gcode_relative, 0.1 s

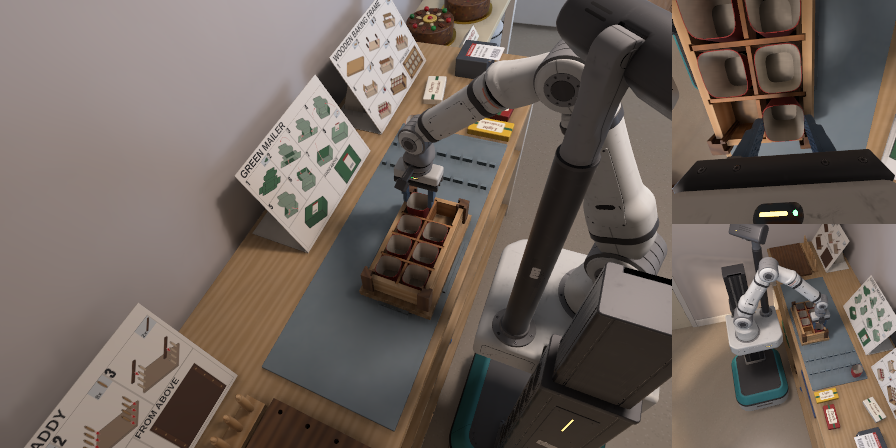R 162 452 110, 0 1 -100, 1 100 1, 55. Base. Camera -560 184 1033, 49 37 -79, 43 -89 -15

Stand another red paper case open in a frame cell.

G91 G1 X0.1 Y0.0 Z-3.6 A0.0 B0.0 C0.0 S51.9
